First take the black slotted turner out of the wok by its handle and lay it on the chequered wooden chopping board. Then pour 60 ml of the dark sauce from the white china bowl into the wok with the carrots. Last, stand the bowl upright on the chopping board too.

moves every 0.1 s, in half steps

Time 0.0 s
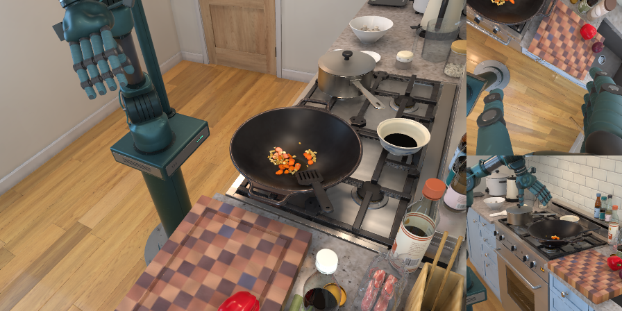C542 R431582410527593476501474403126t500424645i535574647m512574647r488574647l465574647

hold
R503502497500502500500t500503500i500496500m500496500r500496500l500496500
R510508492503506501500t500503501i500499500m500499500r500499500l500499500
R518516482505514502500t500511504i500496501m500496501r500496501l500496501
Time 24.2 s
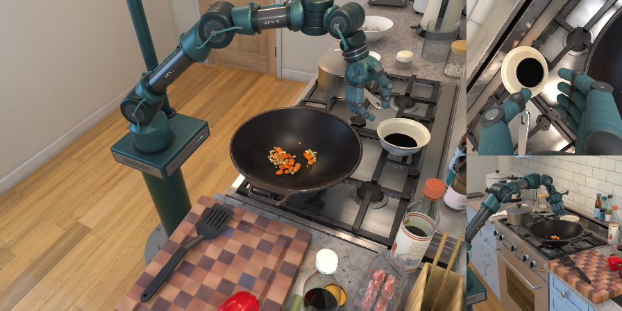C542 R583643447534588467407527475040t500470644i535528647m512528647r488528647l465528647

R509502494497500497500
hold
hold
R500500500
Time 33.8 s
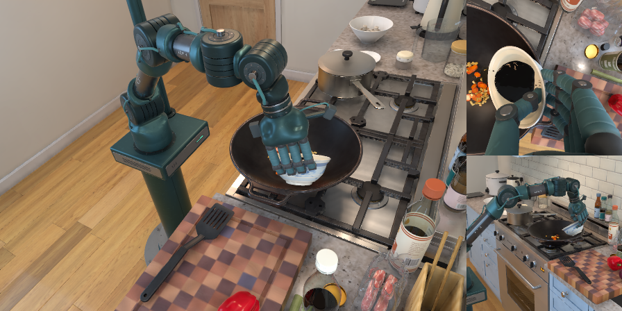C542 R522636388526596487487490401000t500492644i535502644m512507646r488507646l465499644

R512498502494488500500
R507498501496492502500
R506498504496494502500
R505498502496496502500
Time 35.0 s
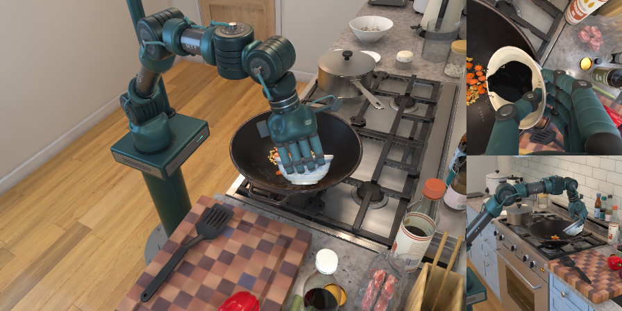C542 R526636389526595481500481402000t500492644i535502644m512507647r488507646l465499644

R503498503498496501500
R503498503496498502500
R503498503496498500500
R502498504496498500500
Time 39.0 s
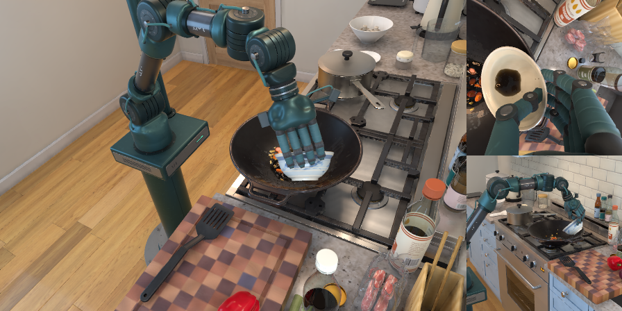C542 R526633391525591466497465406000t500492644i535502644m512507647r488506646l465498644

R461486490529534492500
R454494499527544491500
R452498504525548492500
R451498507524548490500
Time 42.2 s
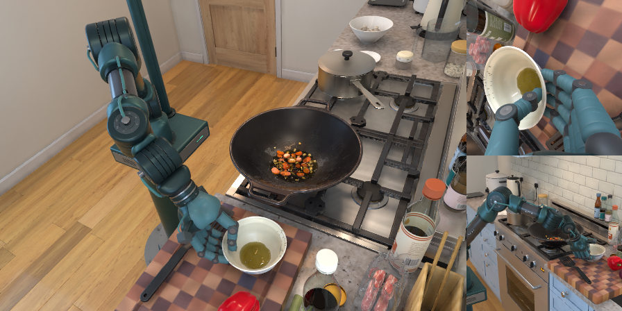C542 R479664357547584471412548495000t500490645i535503645m512508647r488508647l465499644

Ri500501500m500501500r500501500l500502500
Rt500500499i500501500m500501500r500501500
Rt500498499i500503500m500503500r500503500l500504500
Rt500493499i500509501m500507500r500507500l500510501
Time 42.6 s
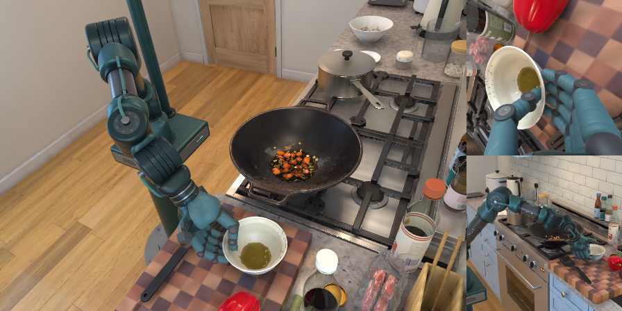C542 R479664357547584471412548495003t500488644i535504645m512509647r488509647l465501644

Rt500488500i500513502m500510500r500510500l500514502
Rt500486500i500514502m500511500r500511500l500515502
Rt500491500i500511501l500513502
Rt500496500m500504500l500509501
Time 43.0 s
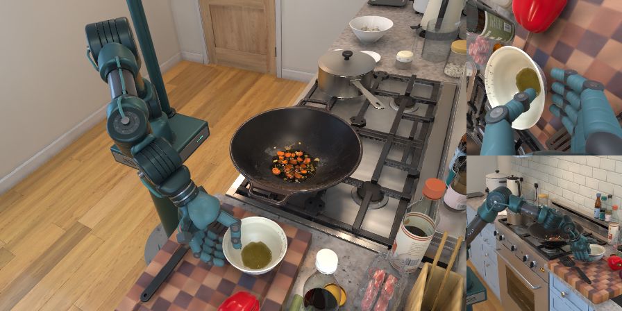C542 R479664357547584471412548495025t500477644i535519647m512520647r488520647l465517646

hold
hold
R498498501t500499500i500502500m500502500r500502500l500503500
R491486504t500498500i500503500
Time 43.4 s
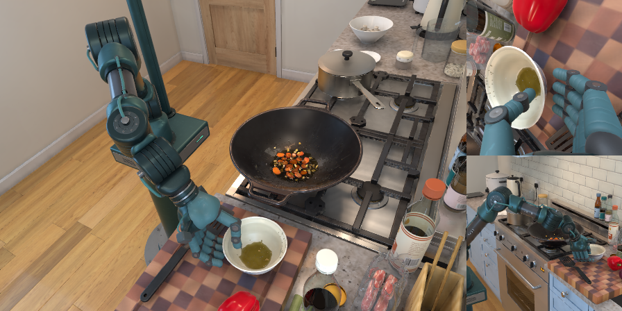C542 R479664357547584471412548495027t500476644i535521647m512521647r488522647l465521647

R482470509i500502500
R474452517t500496500i500504500m500504500r500504500l500504500
R471440520t500498500i500501500m500502500r500501500l500502500
R467430520t500497500i500503500m500503500r500503500l500503500
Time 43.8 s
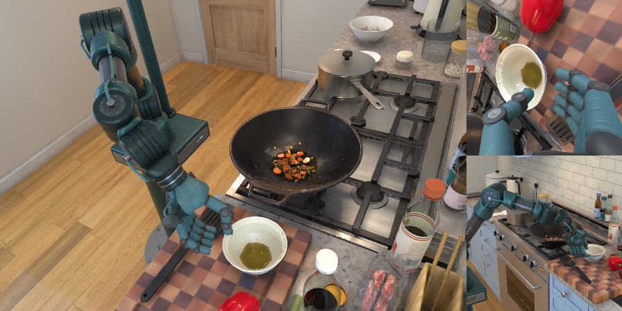C542 R474654361547583471412548495032t500474644i535524647m512524647r488524647l465524647

R467426520
R474436517
R485458510
R491480504
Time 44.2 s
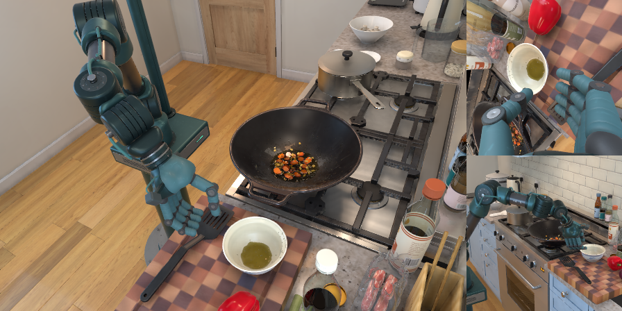C542 R469642363547584471412548495035t500472644i535526647m512526647r488526647l465526647

hold
hold
hold
hold
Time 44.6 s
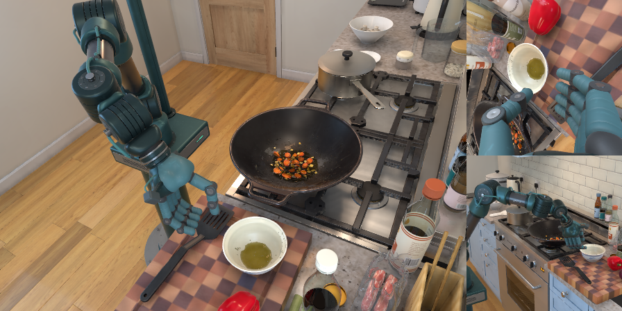C542 R469642363547584471412548495035t500472644i535526647m512526647r488526647l465526647

hold
hold
hold
hold
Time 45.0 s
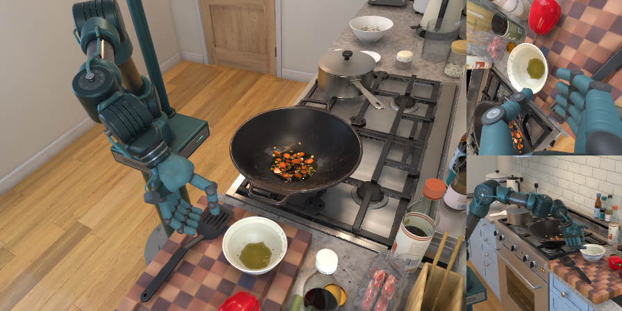C542 R469642363547584471412548495035t500472644i535526647m512526647r488526647l465526647

hold
hold
hold
hold
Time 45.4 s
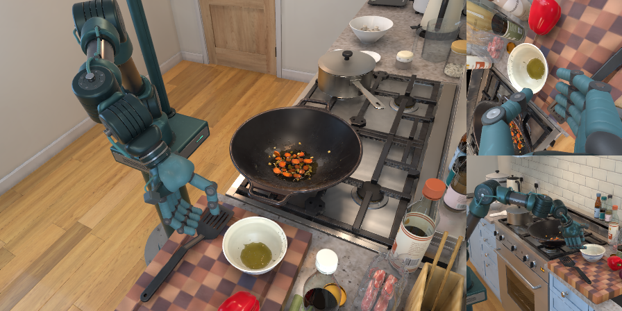C542 R469642363547584471412548495035t500472644i535526647m512526647r488526647l465526647

hold
hold
hold
hold
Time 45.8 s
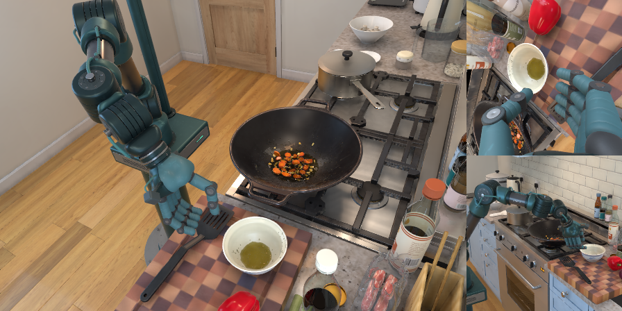C542 R469642363547584471412548495035t500472644i535526647m512526647r488526647l465526647

done
